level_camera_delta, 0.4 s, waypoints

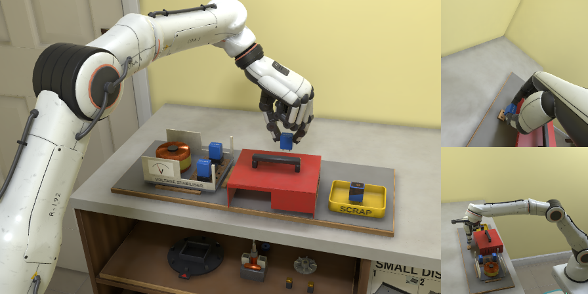R 131 515 983, 0 100 0, 95 0 -30, 9, tips 22 46 176, 22 88 178, 9 63 90, -14 59 80, -31 59 73. Camera 1462, -2 48 88, 100 4 0

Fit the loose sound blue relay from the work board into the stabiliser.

R440452491500500500491t503527491i504474491m500501499r500502500l500501500
